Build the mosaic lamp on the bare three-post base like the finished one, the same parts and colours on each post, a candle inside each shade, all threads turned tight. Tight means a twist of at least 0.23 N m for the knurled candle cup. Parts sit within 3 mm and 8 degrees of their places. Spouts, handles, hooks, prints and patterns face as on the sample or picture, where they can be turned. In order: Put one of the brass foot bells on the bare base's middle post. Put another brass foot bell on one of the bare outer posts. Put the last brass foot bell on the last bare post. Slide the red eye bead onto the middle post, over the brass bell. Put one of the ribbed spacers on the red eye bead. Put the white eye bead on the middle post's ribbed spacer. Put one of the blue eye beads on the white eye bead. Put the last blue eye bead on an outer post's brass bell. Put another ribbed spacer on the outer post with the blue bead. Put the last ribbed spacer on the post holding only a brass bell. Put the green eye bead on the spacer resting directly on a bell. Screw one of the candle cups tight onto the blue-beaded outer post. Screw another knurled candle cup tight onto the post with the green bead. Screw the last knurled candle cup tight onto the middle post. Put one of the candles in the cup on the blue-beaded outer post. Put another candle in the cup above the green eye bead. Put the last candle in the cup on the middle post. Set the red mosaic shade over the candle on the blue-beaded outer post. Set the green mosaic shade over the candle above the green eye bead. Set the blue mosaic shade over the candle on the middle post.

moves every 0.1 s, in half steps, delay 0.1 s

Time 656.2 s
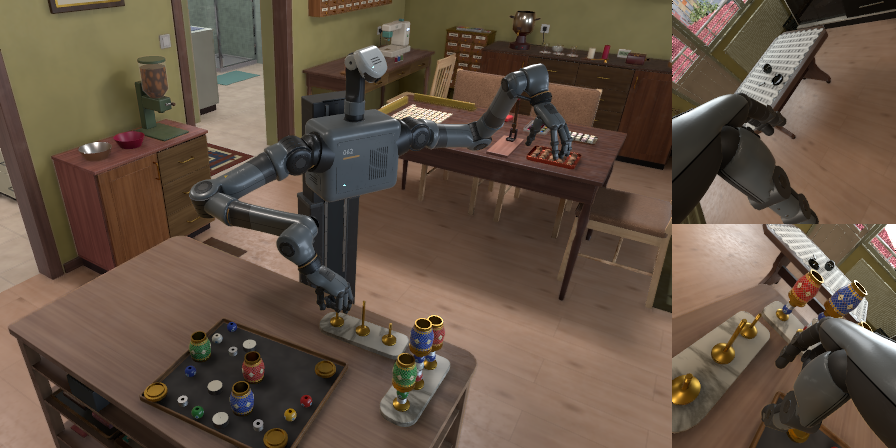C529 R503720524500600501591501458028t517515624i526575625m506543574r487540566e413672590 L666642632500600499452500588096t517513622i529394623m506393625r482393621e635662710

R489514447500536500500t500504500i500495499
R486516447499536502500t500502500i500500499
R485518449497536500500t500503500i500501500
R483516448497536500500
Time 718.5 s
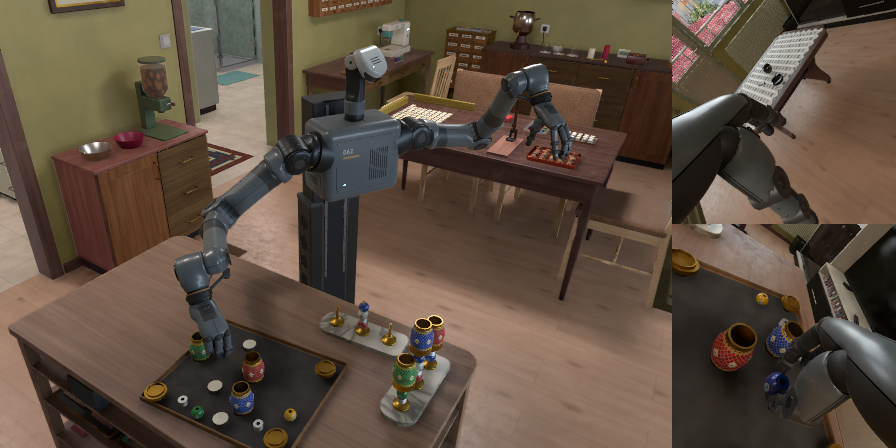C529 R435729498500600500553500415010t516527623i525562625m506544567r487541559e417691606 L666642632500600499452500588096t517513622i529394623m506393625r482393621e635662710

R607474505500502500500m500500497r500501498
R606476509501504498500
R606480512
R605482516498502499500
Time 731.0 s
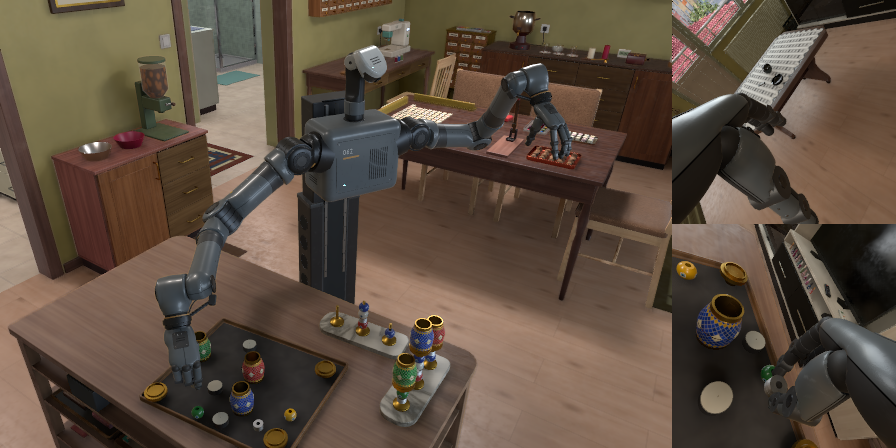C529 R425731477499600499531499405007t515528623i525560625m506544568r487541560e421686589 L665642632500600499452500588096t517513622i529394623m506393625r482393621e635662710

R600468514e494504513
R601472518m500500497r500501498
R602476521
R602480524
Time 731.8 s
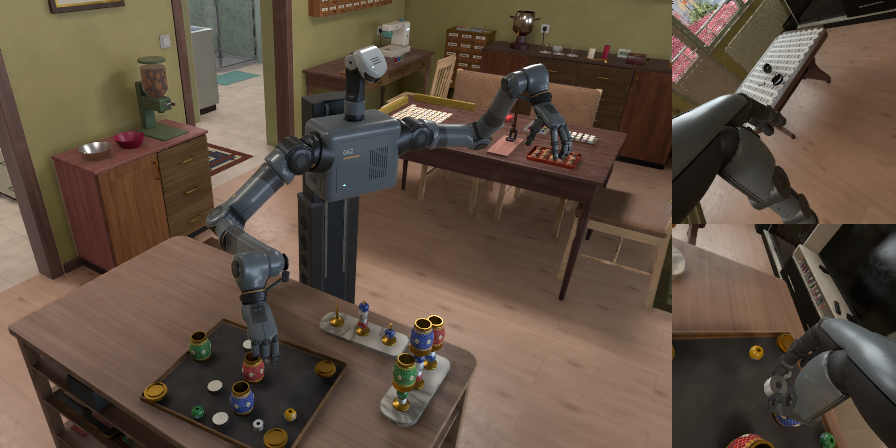C529 R467722487499600499531499405008t516528624i525560625m506545564r486543557e423690591 L666642632500600499452500588096t517513622i529394623m506393625r482393621e635662710

R599490537
R598492541
R598492544
R596494547
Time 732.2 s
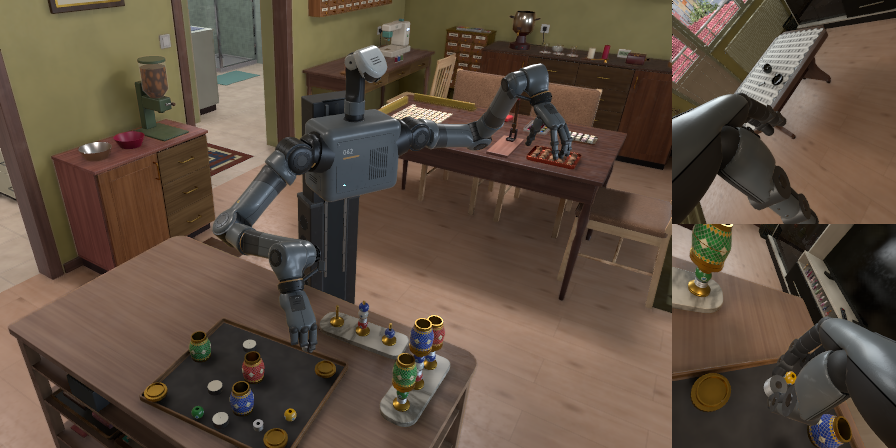C529 R489720495499600499531499405008t516528624i525560625m506545564r486543556e428694589 L665642632500600499452500588096t517513622i529394623m506393625r482393621e635662710

R595496549
R594498553
R591498556
R590500558
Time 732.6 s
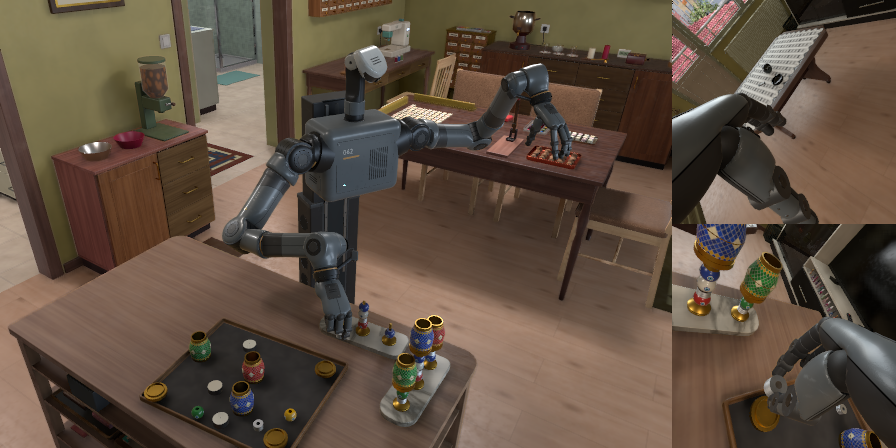C529 R510720506500600499530499405008t516528624i525560625m506545564r486543556e435698586 L665642632500600499452500588096t517513622i529394623m506393625r482393621e635662710

R589502559
R586506562t505515496e543516486
R583508562
R573512559
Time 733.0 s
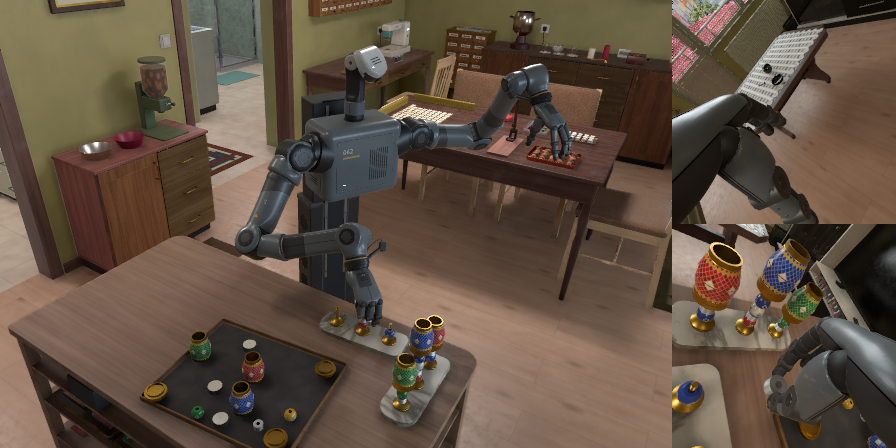C529 R529720519499600499530499405008t517528624i525560625m506545564r486543556e445703584 L666642632500600499452500588096t517513622i529394623m506393625r482393621e635662710

R564514555501498498500
R544516538
R525516523
R511512509
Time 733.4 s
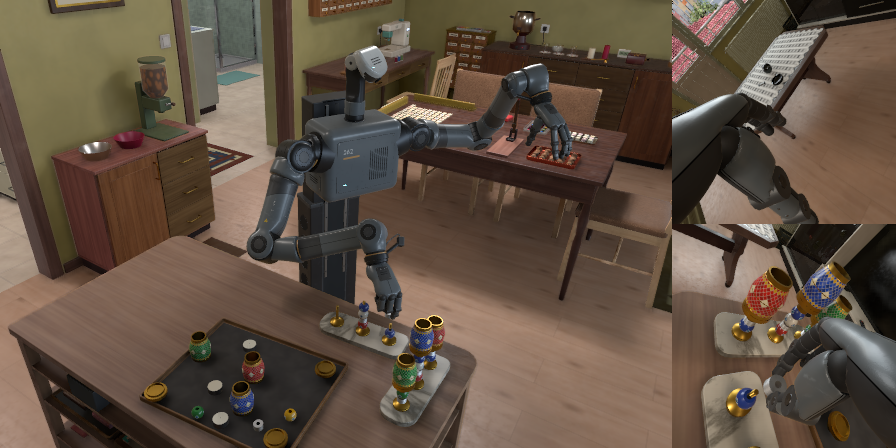C529 R541724530500600499531499405008t517528624i525560625m506545564r486543556e453706583 L666642632500600499452500588096t517513622i529394623m506393625r482393621e635662710

R503504503
hold
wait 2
R498504499
R500510497
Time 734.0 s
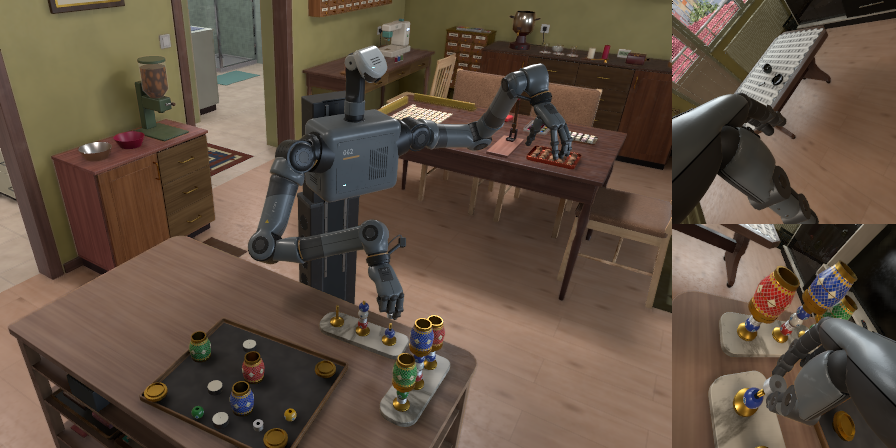C529 R542725530500600499531499405008t517528624i525560625m506545564r486543556e454707584 L666642632500600499452500588096t517513622i529394623m506393625r482393621e635662710

R500512497
R500512497499500502500t503515496
R498510499
R500510500
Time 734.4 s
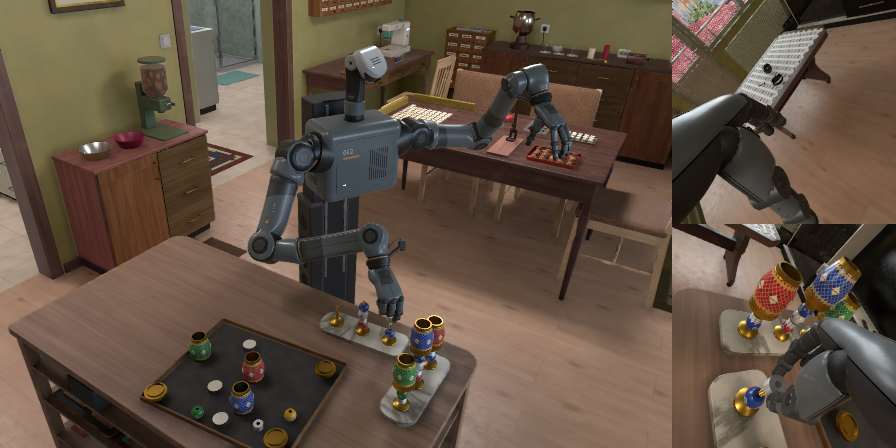C529 R542727530499600499531499405008t517528624i525560625m506545564r486543556e453707585 L665642632500600499452500588096t517513622i529394623m506393625r482393621e635662710

R500512500
R500512500
R500510500
R500510500
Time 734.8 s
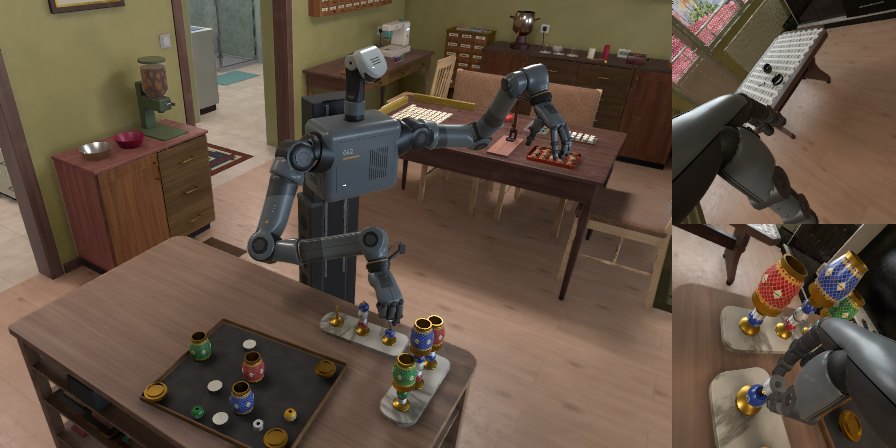C529 R542730530499600499531499405008t517528624i525560625m506545564r486543556e453708585 L665642632500600499452500588096t517513622i529394623m506393625r482393621e635662710

R500510500
R500510500
R500510500
R499512502
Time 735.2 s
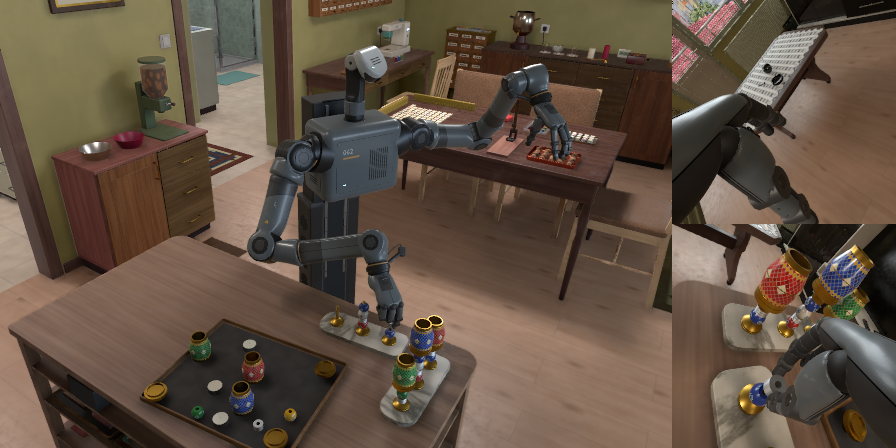C529 R542732530500600499531499405008t517528624i525560625m506545564r486543556e453708586 L666642632500600499452500588096t517513622i529394623m506393625r482393621e635662710

R499512502
R500512500
R500512500
R500498500
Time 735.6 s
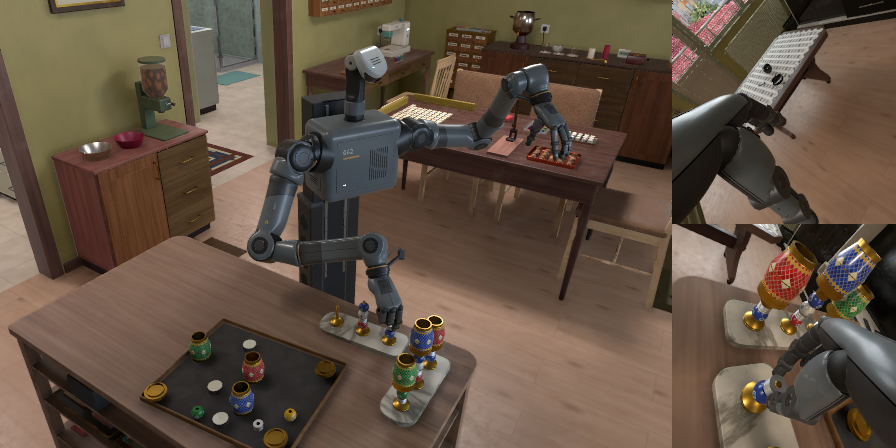C529 R542734530499600499531499405008t517528624i525560625m506545564r486543556e453709587 L666642632500600499452500588096t517513622i529394623m506393625r482393621e635662710

hold
hold
hold
hold
hold
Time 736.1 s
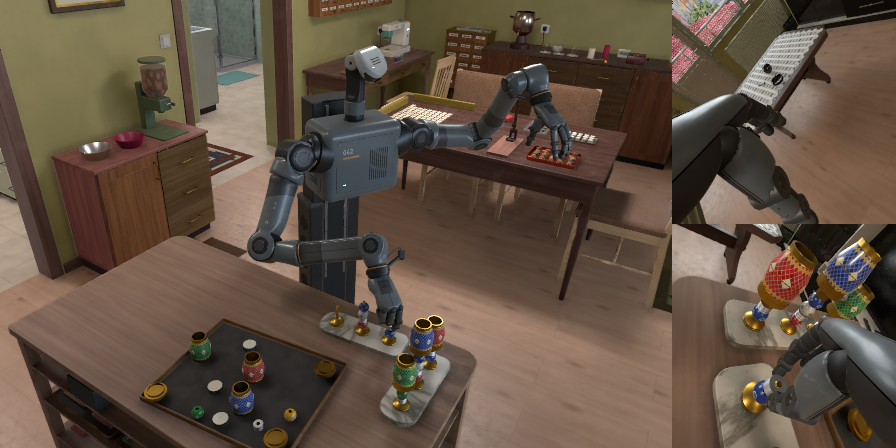C529 R542734530499600499531499405008t517528624i525560625m506545564r486543556e453709587 L666642632500600499452500588096t517513622i529394623m506393625r482393621e635662710

R498502499
R500504500
R499506502
R499506502
Rt502514496
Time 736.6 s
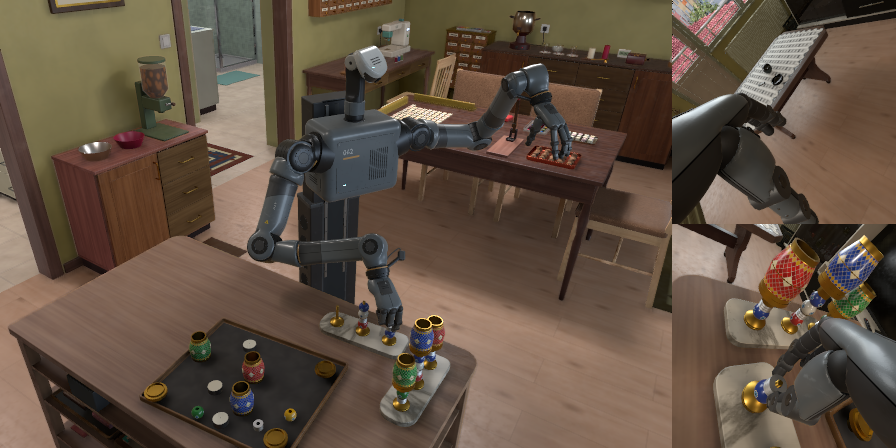C529 R542735530500600499531499405008t517528624i525561625m506545564r486543556e453709587 L666642632500600499452500588096t517513622i529394623m506393625r482393621e635662710

hold
R500500500
hold
Rt502510497i499489496
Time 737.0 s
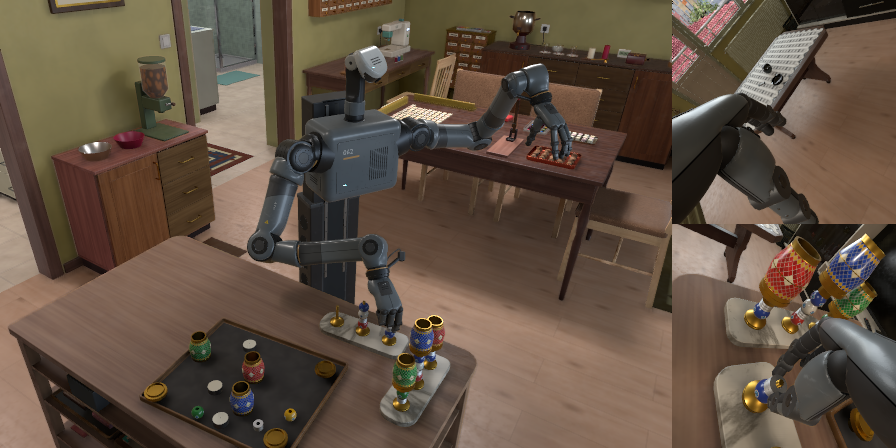C529 R542736530499600499531499405008t516529624i525561625m506545564r486543556e453709587 L666642632500600499452500588096t517513622i529394623m506393625r482393621e635662710

Rt501504499i500496499
R498502499t500499500i500501500
Rt500499500i500501500
R500498500t500498500i500502500
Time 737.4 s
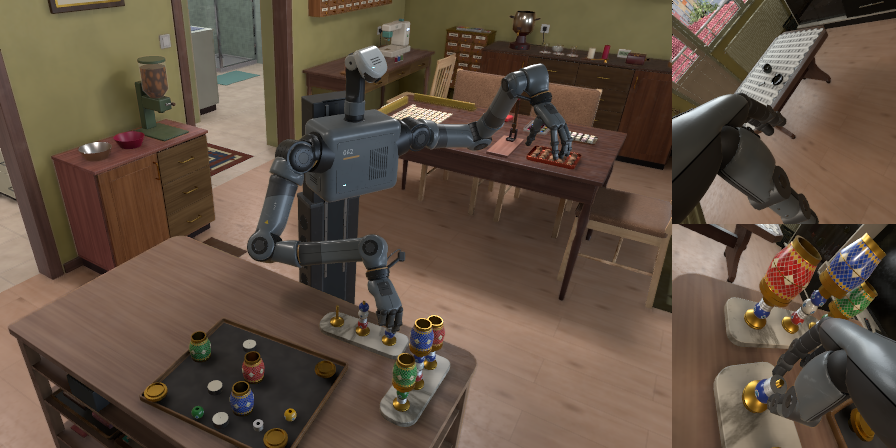C529 R542736530499600499531499405010t516527624i525562625m506545564r486543556e453709587 L666642632500600499452500588096t517513622i529394623m506393625r482393621e635662710

R500482500t500498500i500502500
R497468497t501495500i501507500m500500502r500499502
R482466478500502500500t501493500i501509500m500499505r500499505
R465472454502504501500t501496500m500498507r500498506
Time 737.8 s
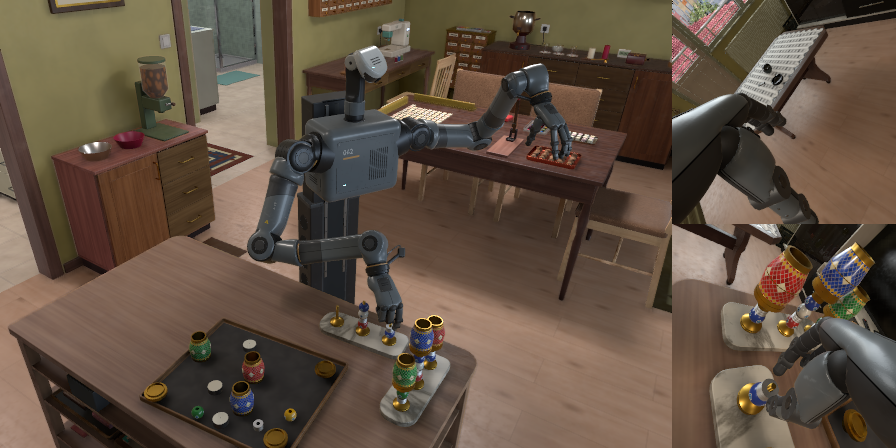C529 R540731528500600499531499405018t516522624i525569625m506544566r487542559e452708586 L666642632500600499452500588096t517513622i529394623m506393625r482393621e635662710

R451484434502506501500m500499507r500498506
R439496422500508500500m500500506r500499505
R433502420500510500500r500500504
R432504422500510500500i500499499e475480490
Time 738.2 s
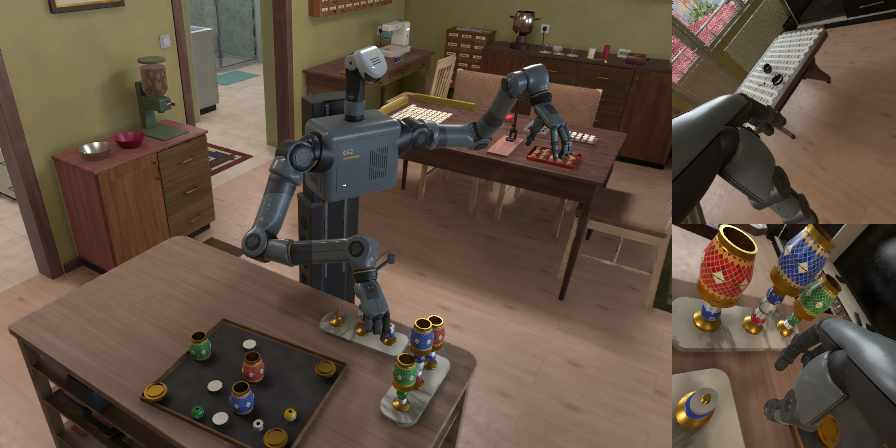C529 R530729514499600500526500403021t517521624i526572625m506543573r487540565e449705584 L665642632500600499452500588096t517513622i529394623m506393625r482393621e635662710

R428504424498510499500m500500501e475478490
R427506425498512499500e478482492
R424508428500512500500
R423506430500510500500
